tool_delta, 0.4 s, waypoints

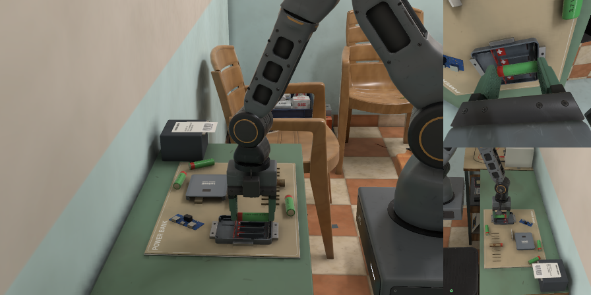R 42 572 997, 0 100 1, 100 0 -10, 64. Base. Camera 620, -1 40 92, 100 4 0

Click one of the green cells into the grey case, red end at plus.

R500499504500500500490 B500500500
